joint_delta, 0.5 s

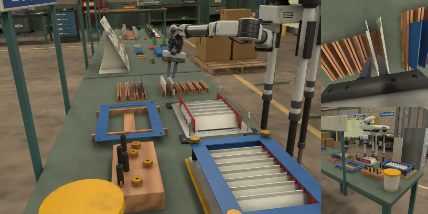R joints -59 106 89 110 82 79 -142, 738 17 88, 16 0 -99, 99 0 16, 18. Torso joints 688. Base. Camera 960 1506 488, -10 -93 -36, -99 12 -3

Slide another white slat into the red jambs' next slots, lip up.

R513471547499548466489500 B500500500
